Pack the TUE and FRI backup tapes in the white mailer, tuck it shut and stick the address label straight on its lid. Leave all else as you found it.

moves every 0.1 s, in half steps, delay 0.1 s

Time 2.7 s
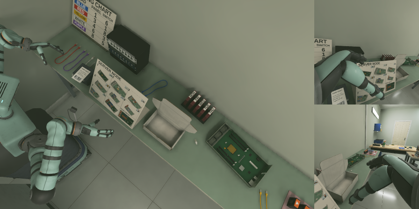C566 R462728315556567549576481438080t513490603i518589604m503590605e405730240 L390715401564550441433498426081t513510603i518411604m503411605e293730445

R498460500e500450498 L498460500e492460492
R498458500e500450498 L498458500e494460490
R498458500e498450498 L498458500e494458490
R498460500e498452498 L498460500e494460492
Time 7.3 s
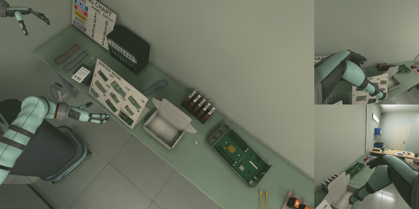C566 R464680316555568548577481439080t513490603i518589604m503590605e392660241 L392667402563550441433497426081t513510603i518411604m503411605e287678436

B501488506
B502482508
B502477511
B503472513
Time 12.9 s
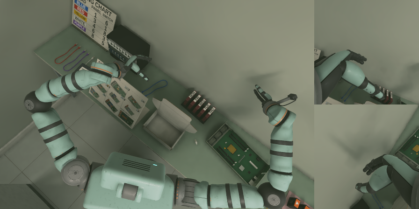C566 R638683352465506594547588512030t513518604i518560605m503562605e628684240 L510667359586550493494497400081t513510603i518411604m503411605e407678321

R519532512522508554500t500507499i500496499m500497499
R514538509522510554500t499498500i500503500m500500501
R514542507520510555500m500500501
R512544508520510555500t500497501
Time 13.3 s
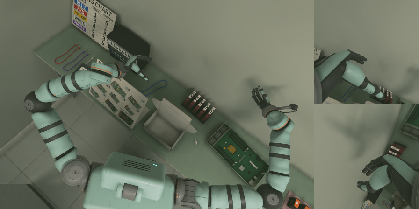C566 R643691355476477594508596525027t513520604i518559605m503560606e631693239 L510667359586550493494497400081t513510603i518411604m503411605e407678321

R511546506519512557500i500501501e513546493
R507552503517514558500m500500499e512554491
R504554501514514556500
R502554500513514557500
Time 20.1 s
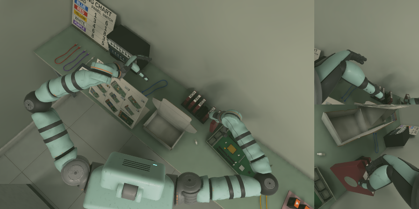C566 R609747331552585506427541555016t513526604i517554605m503555605e632695250 L510667359586550493493497400081t513510603i518411604m503411605e407678321

R457508426466504485500
R454516430464506487500
R453522435465506489500
R451526437465506489500
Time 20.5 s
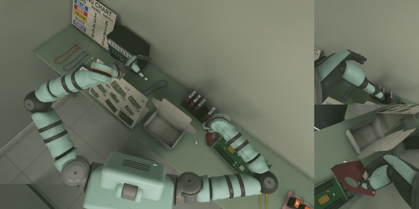C566 R601750315560578483434560545016t513526604i517554605m503555605e632696254 L510667359586550493494497400081t513510603i518411604m503411605e407678321

R451530437465506489500
R449530437465506489500
R440534444464506487500
R432540452466504487500
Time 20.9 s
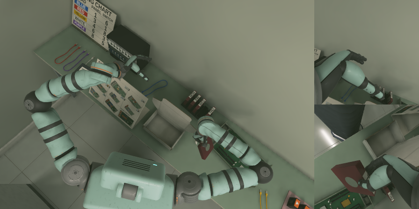C566 R592756302564568464441574533016t513526604i517554605m503555604e631699262 L510667359586550493494497400081t513510603i518411604m503411605e407678321

R421544476477500487500
R415546503487498487500
R417542531497494488500
R423536550508490490500
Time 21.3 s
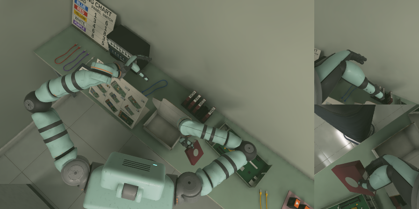C566 R573767301572554456450584521016t513526604i516554605m503555604e620709291 L510667359586550493494497400081t513510603i518411604m503411605e407678321

R429532561516488490500
R433530566519488494500
R436530570519488494500
R438530571519488494500
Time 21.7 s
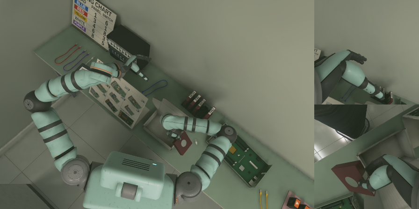C566 R558775316579553469454585526016t513526604i516554605m503555604e604715307 L510667359586550493494497400081t513510603i518411604m503411605e407678321

R438530571519486494500
R441528566520486496500e436542533
R462516539512492497500e463532516
Re489510505
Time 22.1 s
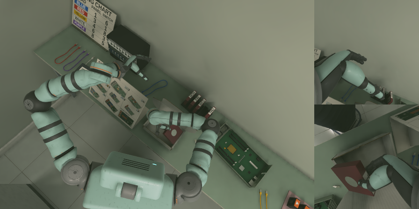C566 R547781330583552481455583532016t513526604i516554605m503555604e590722315 L509667359586550493494497400081t513510603i518411604m503411605e407678321

R502496500
hold
R504502499
R505530503
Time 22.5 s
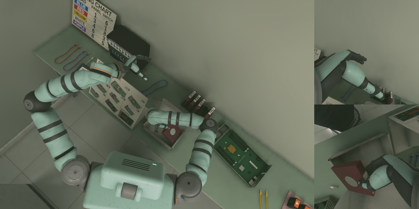C566 R547781330583552482455583532016t513526604i516554605m503555604e590722315 L510667359586550493494497400081t513510603i518411604m503411605e407678321

R506560507
R508574508
R508572508
R508564507e496560482
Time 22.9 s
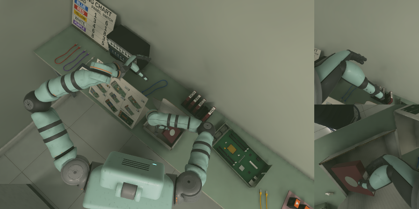C566 R549796332583552481455583532016t513526604i516554605m503555604e590734312 L510667359586550493494497400081t513510603i518411604m503411605e407678321

R505552503e496552482
R502540500
R502530498t500514495i500489496m500497499
R500516498t500505499i500496499m500499500
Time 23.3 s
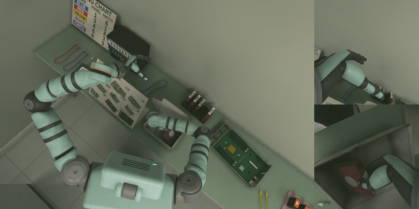C566 R549806333583552482455583532016t513526604i516554605m503555604e589743309 L510667359586550493494497400081t513510603i518411604m503411605e407678321

R500502498t500499500i500501500m500501500
Ri500501500m500501500
Rt500498500i500502500m500502500
Rt500498500i500502500m500502500
Rt500497500i500503500m500503500
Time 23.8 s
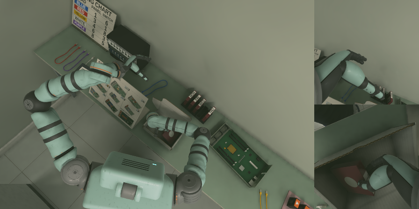C566 R549807333583552482455583532021t512524604i517557605m503558605e588743309 L510667359586550493494497400081t513510603i518411604m503411605e407678321

hold
Rm500502499
hold
Rt500496500i500502499m500503499
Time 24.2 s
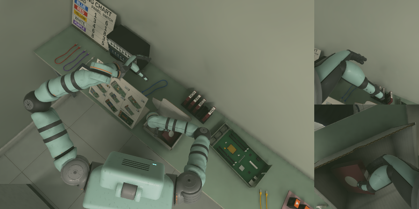C566 R549807333583552482455583532026t512521604i517560605m503561605e588743309 L510667359586550493494497400081t513510603i518411604m503411605e407678321

R498504500503500503500t500491500i500508499m500507500
R496510501506500507500i501509500m500506501
R496512501506500507500i501507500
R496512501508500508500i501501501m501501501
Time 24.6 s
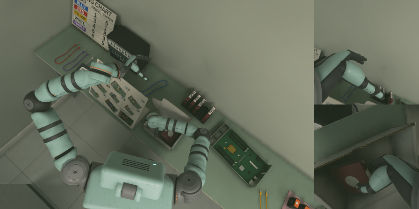C566 R548809333582555483452581534042t512514604i517568605m503568605e589745308 L510667359586550493494497400081t513510603i518411604m503411605e407678321

R494514501509500512500i500498500
R495514503511500514500i500497500
R493512504511500514500t500499501i500498500
R489508506509498514500
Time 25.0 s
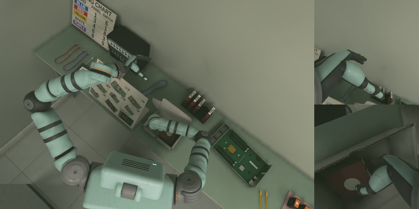C566 R547813335576563487446574540043t512512604i517568605m504569606e592749305 L510667359586550493494497400081t513510603i518411604m503411605e407678321

R483500508506498511500
R482494510505500505500m500499499
R489494506i500499500m500498500
hold
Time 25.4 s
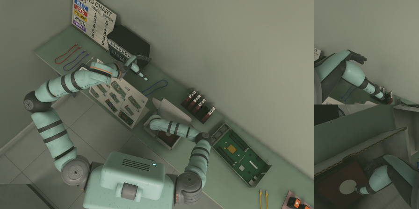C566 R544814337572568490441568543043t512512605i518567605m504568605e591749305 L510667359586550493494497400081t513510603i518411604m503411605e407678321

hold
hold
hold
hold
R502498498
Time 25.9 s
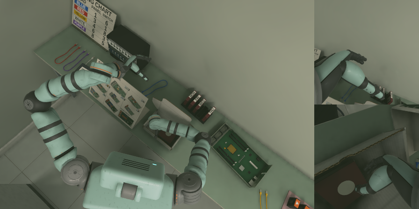C566 R543814337572568490441568543042t512512605i518567605m504567606e591749305 L510667359586550493494497400081t513510603i518411604m503411605e407678321

R503498497
hold
hold
hold
R493452495t500505500i500495500m500494500
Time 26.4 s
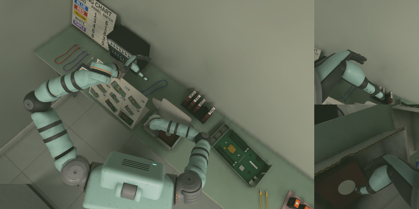C566 R544814337572568490441568543042t512512605i518567605m504567606e591749304 L510667359586550493494497400081t513510603i518411604m503411605e407678321

R489408494500500502500
R490394494501500504500i500495500
R494392493503500505500i500499500
R505390495508498510500t501510498i500494499m500496499e533440503
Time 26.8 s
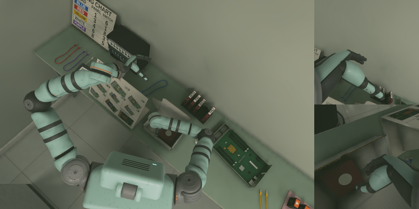C566 R542799336571570491440567543033t512516605i518562605m504561606e594740308 L510667359586550493493497400081t513510603i518411604m503411605e407678321

R514390497512496516500t500502500i500499500m500499500e545444490
R520390496513496520500e551444481
R524392497513496520500e554446474
R524392497513496520500e550450468
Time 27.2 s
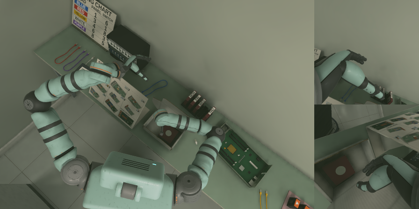C566 R544776336563578499431556546027t513520604i518560605m504559605e603727306 L509667359586550493493497400081t513510603i518411604m503411605e407678321

R524392497515494521500
R525392501515494521500
R529396504515496521500
R542404515515502523500
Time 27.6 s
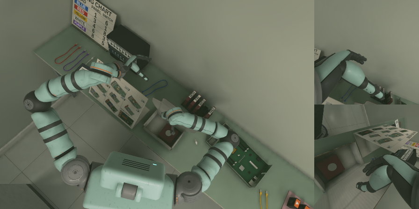C566 R549750337547587512421537548029t512518605i518560605m504560606e616714296 L510667359586550493493497400081t513510603i518411604m503411605e407678321

R556418529516506525500e543492443
R569448544513512524500e537514447
R580478556511518520500
R582502564508522517500
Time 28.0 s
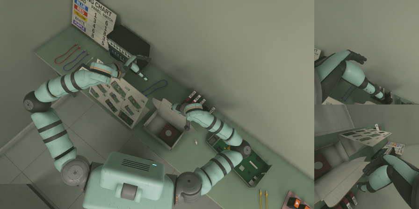C566 R562737344532593519419517556029t512518605i518560605m504560606e624715284 L510667359586550493494497400081t513510603i518411604m503411605e407679321

R580520564505524515500
R575530563503524514500
R573532564505522511500
R569540563504520509500
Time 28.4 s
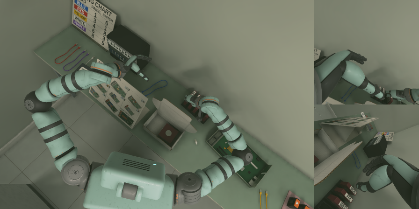C566 R577741357525595517427507568029t512518605i518560605m504560606e626720281 L510667359586550493494497400081t513510603i518411604m503411605e407678321

R567548561504518509500
R560558556506512507500
R550570552505506503500
R539580547506500499500
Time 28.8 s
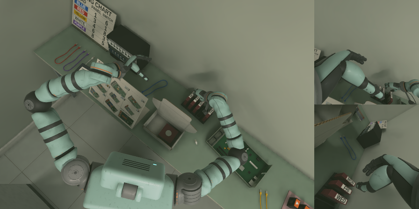C566 R593753372519597517436499577029t512518605i518560605m504560606e623731283 L510667359586550493494497400081t513510603i518411604m503411605e407678321

R528586541505496495500
R518592535505492493500
R511598530507488492500
R508598527507484492500
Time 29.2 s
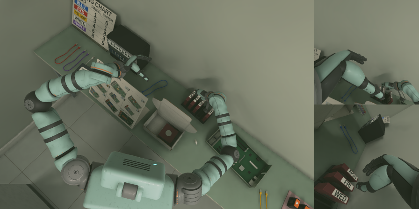C566 R599773382520596520433499574029t512518605i518560605m504560606e617741286 L510667359586550493494497400081t513510603i518411604m503411605e407678321

R508590525504486491500
R503556516503492493500
R499518504
hold
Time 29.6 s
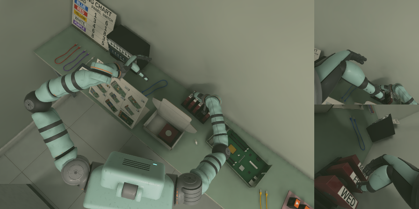C566 R601789387523594524427500568029t512518605i518560605m504560606e612747289 L510667359586550493494497400081t513510603i518411604m503411605e407678321

hold
hold
hold
hold
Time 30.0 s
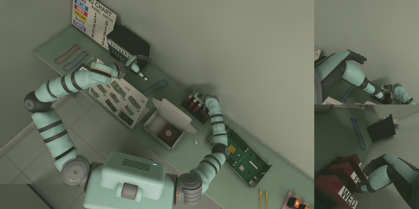C566 R601789386523594525427500568029t512518605i518560605m504560606e612747289 L510667359586550493494497400081t513510603i518411604m503411605e407678321

R496496499
hold
hold
hold
R500514498502500500500
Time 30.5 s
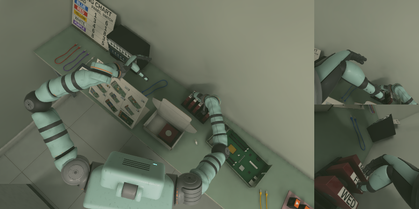C566 R600789387523594525427500568029t512518605i518560605m504560606e612747289 L510667359586550493494497400081t513510603i518411604m503411605e407678321

R500530498t500504500i500497500m500497500
R500534498t500504499i500498499m500498499
R499532496t501511498i500494499m500496499
R499524496t500502500i500499500m500499500
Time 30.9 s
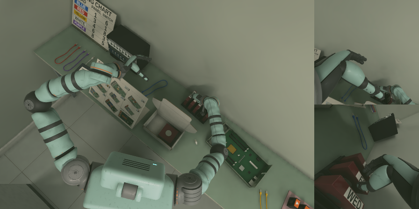C566 R600795387523594525427500568023t513522604i518558605m504558605e610750289 L510667359586550493494497400081t513510603i518411604m503411605e407678321

R500514498t501508498i500496499m500497499
Rt501512496i500492498m500496498
Rt501510497i500494499m500497499
Rt501510497i500493498m500496499
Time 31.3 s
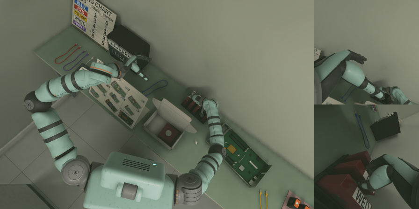C566 R601799387523594525427500568017t513526603i518556604m504556604e609751289 L510667359586550493494497400081t513510603i518411604m503411605e407678321

Rt502516495i499489497m500494499
Rt502517494m500493498
Rt502518494i500488497
hold
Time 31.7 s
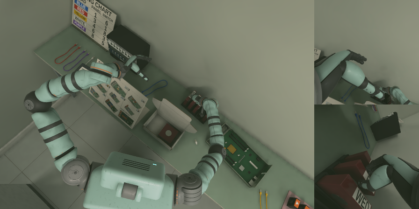C566 R601799387523594525427500568016t513526604i517555605m504555605e609751289 L510667359586550493494497400081t513510603i518411604m503411605e407678321

Rt502519493
hold
R497494497
R497472497
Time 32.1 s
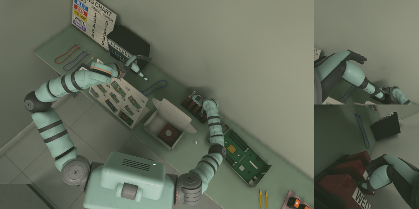C566 R601798386523594525427500568016t513526604i518555605m504555605e610751289 L510667359586550493494497400081t513510603i518411604m503411605e407678321

R500446498
R500418498
R497402497
R498394492500498498500
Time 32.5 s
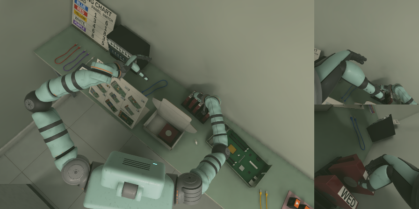C566 R601783386523594525427500568016t513526604i518555605m504555605e614745288 L510667359586550493494497400081t513510603i518411604m503411605e407678321

R501394485500496498500
R502404465495492495500
R505416441492488490500
R506422427491484486500
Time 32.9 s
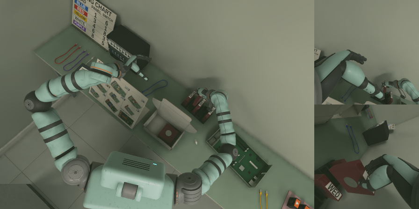C566 R601763379526593524423505564016t513526604i518555605m504555605e620734285 L510667359586550493493497400081t513510603i518411604m503411605e407678321

R507426421489482486500
R509430420487482487500
R509430420487484487500
R507428421487482487500
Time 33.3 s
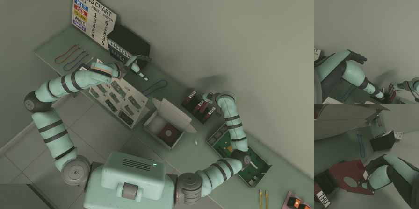C566 R604748362534592520417519553016t513526604i518555605m504555605e628723276 L510667359586550493493497400081t513510603i518411604m503411605e407678321

R505428421487482487500
R505430421486484485500
R502434418486484485500
R493442411484486483500
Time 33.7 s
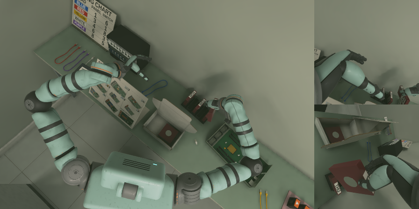C566 R605734345542589517414533539016t513526604i518555605m504555605e632709266 L510667359586550493493497400081t513510603i518411604m503411605e407678321

R480454408482492482500
R464476410480498482500
R450496413478504482500
R440516421477512480500t502518494i499487496m500493498
